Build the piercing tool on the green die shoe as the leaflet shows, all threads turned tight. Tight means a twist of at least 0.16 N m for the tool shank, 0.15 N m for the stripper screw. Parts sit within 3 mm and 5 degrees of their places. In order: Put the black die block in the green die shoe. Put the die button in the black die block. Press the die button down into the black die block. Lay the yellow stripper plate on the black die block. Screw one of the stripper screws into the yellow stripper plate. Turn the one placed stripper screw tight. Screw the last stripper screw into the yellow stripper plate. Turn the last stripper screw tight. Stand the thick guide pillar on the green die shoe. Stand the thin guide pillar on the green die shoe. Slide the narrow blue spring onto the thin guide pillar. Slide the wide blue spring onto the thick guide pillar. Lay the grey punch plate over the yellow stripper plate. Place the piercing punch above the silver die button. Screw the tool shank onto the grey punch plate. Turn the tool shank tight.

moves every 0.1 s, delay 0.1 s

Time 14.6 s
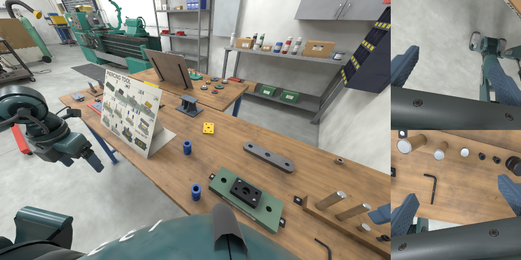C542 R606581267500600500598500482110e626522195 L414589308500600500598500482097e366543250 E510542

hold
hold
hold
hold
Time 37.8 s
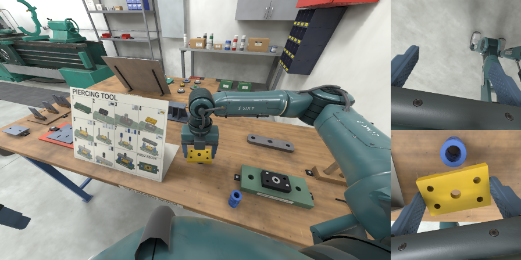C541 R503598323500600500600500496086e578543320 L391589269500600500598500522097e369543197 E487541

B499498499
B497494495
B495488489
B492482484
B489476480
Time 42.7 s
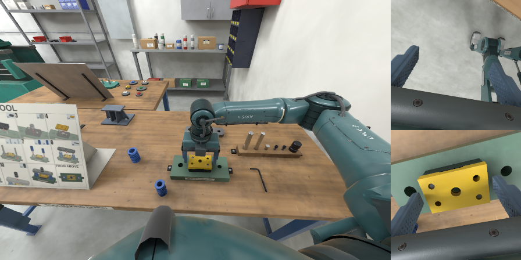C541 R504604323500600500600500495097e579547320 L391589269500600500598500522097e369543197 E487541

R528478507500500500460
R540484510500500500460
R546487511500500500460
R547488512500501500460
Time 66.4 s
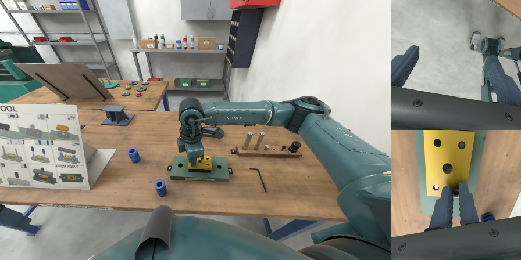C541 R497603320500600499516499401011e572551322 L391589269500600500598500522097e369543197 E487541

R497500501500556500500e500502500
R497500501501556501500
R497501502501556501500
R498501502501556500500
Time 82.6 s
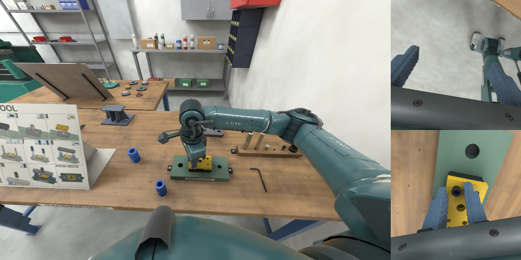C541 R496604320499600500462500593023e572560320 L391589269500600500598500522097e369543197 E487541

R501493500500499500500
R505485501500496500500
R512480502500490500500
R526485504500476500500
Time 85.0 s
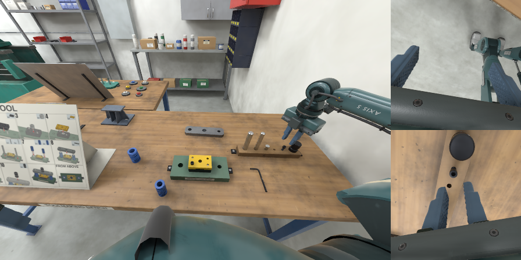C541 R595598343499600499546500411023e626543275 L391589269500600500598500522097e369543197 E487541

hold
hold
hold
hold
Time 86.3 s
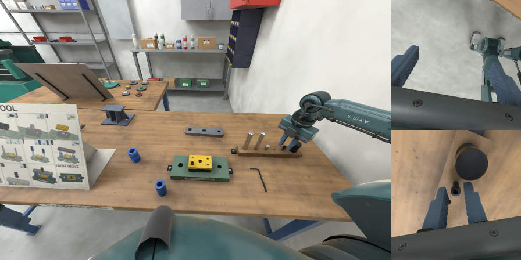C541 R596609344500600500552500414023e626545275 L391589269500600500598500522097e369543197 E487541

hold
R500499500500500500477
hold
R500500500
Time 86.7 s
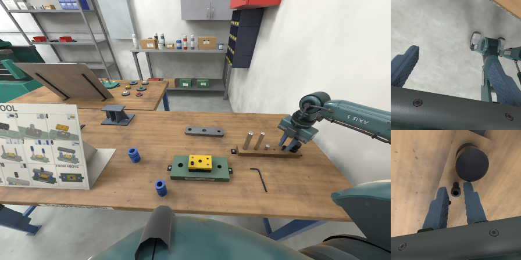C541 R596609344500600500552500414018e626545276 L391589269500600500598500522097e369543197 E487541

hold
hold
hold
R500485500
R499471499
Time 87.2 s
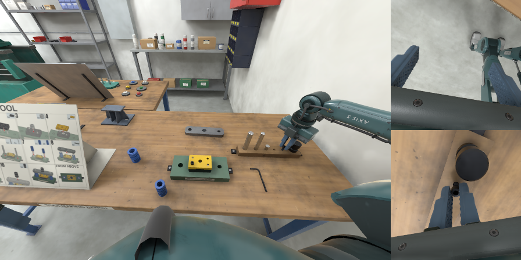C541 R596609344500600500552500414012e626545276 L391589269500600500598500522097e369543197 E487541

R495468496500496501500
R489474492499491500500
R479483485499481500500
R468492480500471500500
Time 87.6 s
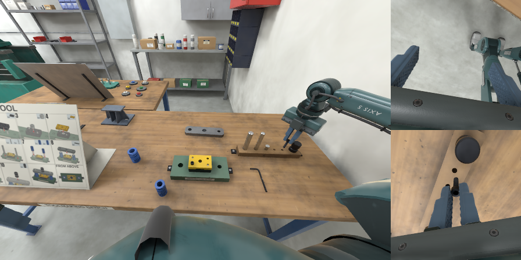C541 R593597342500600500557500418012e627543275 L391589269500600500598500522097e369543197 E487541

R461496481500467500500
R457497486500466500500e495501515
R454498491500466500500e490503522
R453498494500466500500e487504527
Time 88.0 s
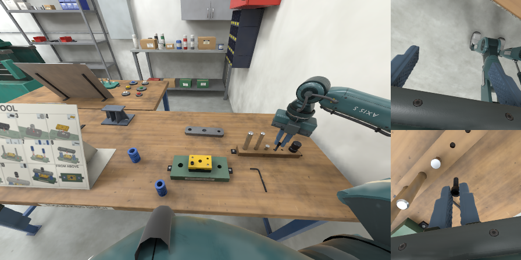C541 R577594335501600500588500452012e626544277 L391589269500600500598500522097e369543197 E487541

R453498494499466500500
R453497494499466501500
R453498494500466501500
R453497494500466500500
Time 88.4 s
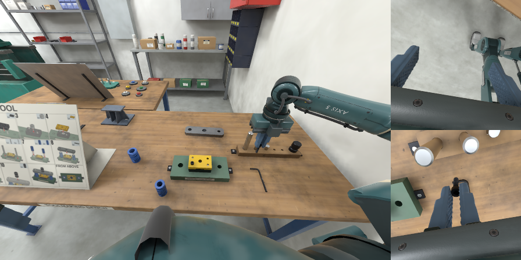C541 R557593332500600500600500503012e619546290 L391589269500600500598500522097e369543197 E487541

R453497495500466500500
R453498495500466500500
R453498494500466500500
R453497494500466501500
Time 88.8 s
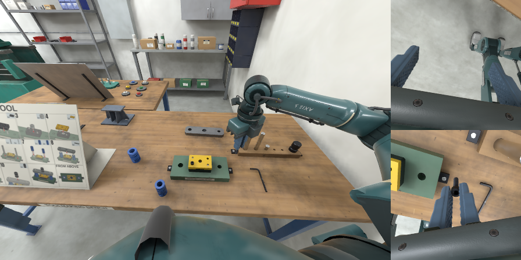C541 R536592329501600500585499552012e606549304 L391589269500600500598500522097e369543197 E487541

R454497494500467501500
R457498495500469500500e463498522
R468502496500477500500
R480505498500486500500
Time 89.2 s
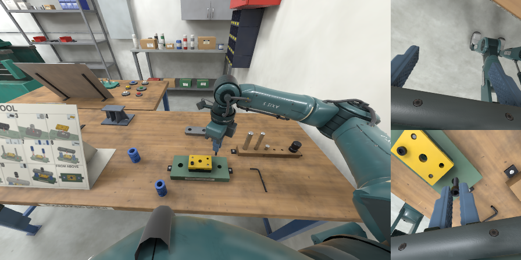C541 R516591327501600500550500587012e590550315 L391589269500600500598500522097e369543197 E487541

R491504499500493501500
hold
hold
R501500500500500500500
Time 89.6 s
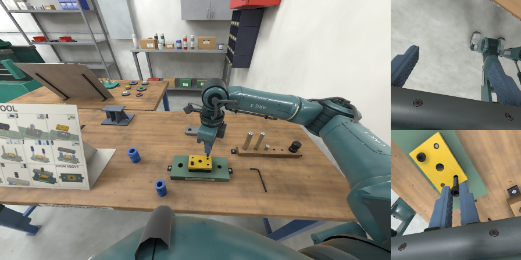C541 R511593326500600500537500593012e585550317 L391589269500600500598500522097e369543197 E487541

R500503500500495500500
R500505500500490500500
R500505500500491500500
R500505500
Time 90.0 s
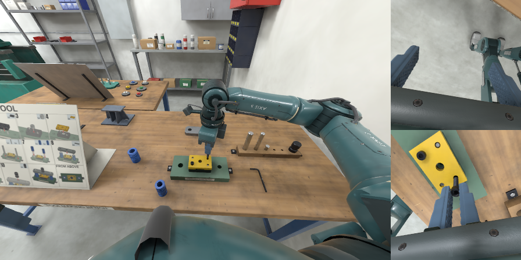C541 R511594326500600500530500595012e585551317 L391589269500600500598500522097e369543197 E487541

R500506499500499500500
R500506500
R500506500
R500505500
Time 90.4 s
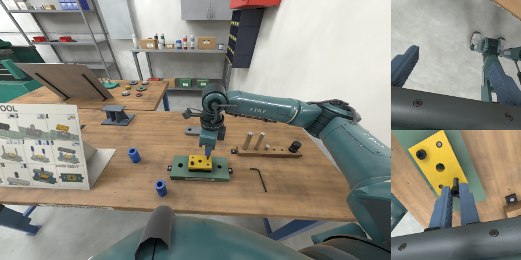C541 R511596326500600500527500596012e585552317 L391589269500600500598500522097e369543197 E487541

R500505500
R500505500
R500506500
R500506500
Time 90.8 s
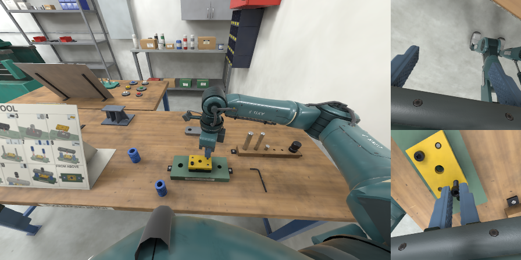C541 R511598326500600500527500596012e586553317 L391589269500600500598500522097e369543197 E487541

R500506500
R500505500
R500505501
R500505501
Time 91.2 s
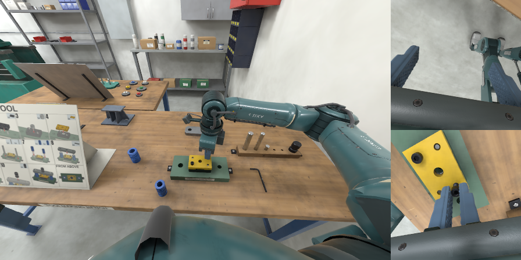C541 R511601326500600500527500596012e586554316 L391589269500600500598500522097e369543197 E487541

R500506500
R500505500
R501503501
hold
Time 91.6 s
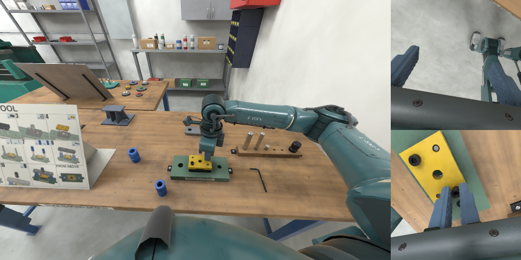C541 R511603326500600500527500596012e586555316 L391589269500600500598500522097e369543197 E487541

hold
R501501501500523500500
R501501501500546500500
R501501501500555500500
R501501501499556500500
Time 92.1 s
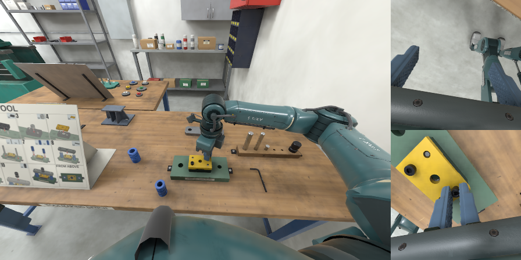C541 R511603326500600500556500583012e586556316 L391589269500600500598500522097e369543197 E487541

R500501500499557500500
R500501500500557500500
R500501500500556500500
R500501500500556500500
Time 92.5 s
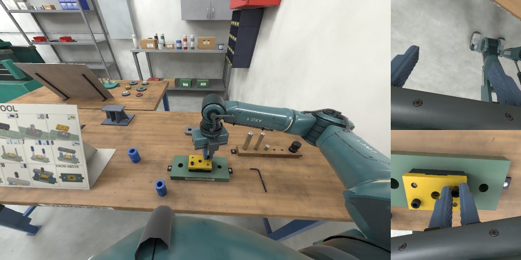C541 R511603326499600500599501513012e585558316 L391589269500600500598500522097e369543197 E487541

R500501500500556500500
R500501500499556500500
R500501500499556500500
R500501500500556500500
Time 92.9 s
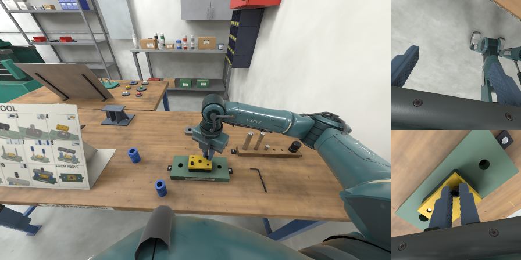C541 R511603326500600500576500435012e585560315 L391589269500600500598500522097e369543197 E487541

R500501501500556500500
R500501501500556500500e500498501
R500501501500556500500e501493502
R500501501500556500500
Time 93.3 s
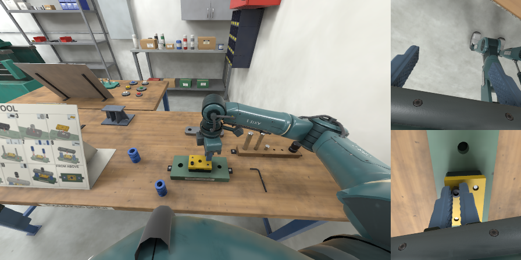C541 R511603326499600500503500400012e585561315 L391589269500600500598500522097e369543197 E487541

R500501501500556500500
R500501501500556500500
R500501501500556500500e500499500
R500501501500556500500e501494501
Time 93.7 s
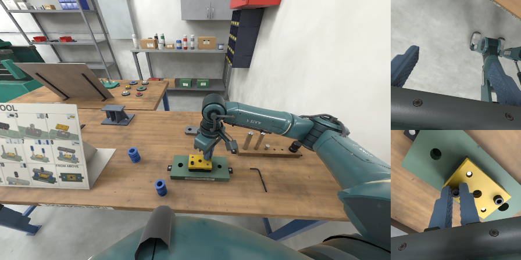C541 R511603326499600500427500431012e585562315 L391589269500600500598500522097e369543197 E487541

R500501502500556500500
R500501502500556500500
R500501502500556500500
R500501502500556500500e501495501
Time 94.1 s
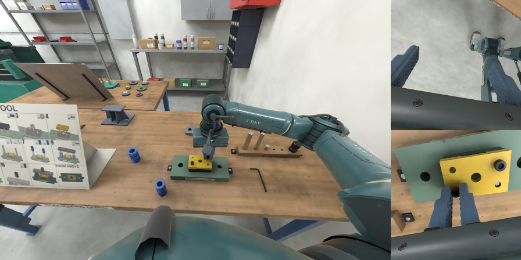C541 R511603326500600500400500508012e585562315 L391589269500600500598500522097e369543197 E487541

R500501502500556500500
R501501501500556500500
R501501501500556500500e500503499
R501501501500553500505
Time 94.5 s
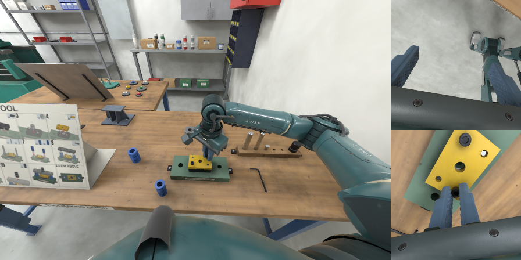C541 R511603326499600500439500579012e585562315 L391589269500600500598500522097e369543197 E487541

R501501501500533500500
R501501501500509500510
R501501501500480499506
R500500500500456500500
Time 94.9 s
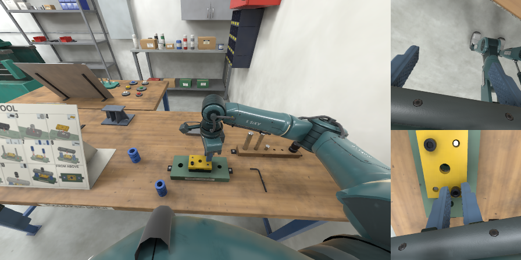C541 R511603326499600500484500599021e585563315 L391589269500600500598500522097e369543197 E487541

R499499500500446500500
R500499500500444500500
R500500500500444500500
R500500500500444500500
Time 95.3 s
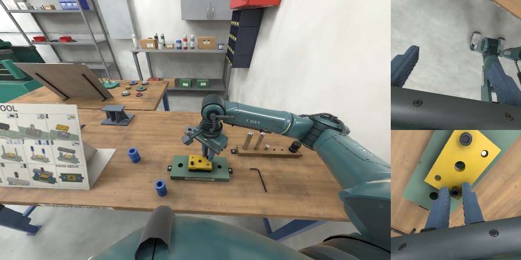C541 R511603326500600500422500563018e585561315 L391589269500600500598500522097e369543197 E487541

R500499500500444500500
R500499500500444500500
R500500500500444501500
R500500500500445501500
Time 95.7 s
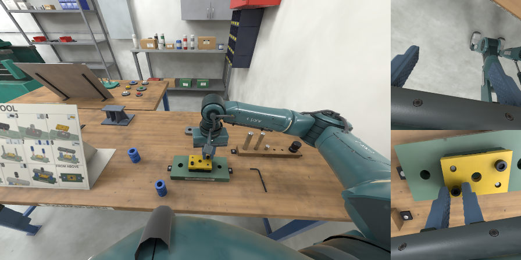C541 R511603326500600500401500484018e585558316 L391589269500600500598500522097e369543197 E487541

R500500500501444500500
R500500500501444500500e502492501
R500499500500445500500
R500499500500445500500
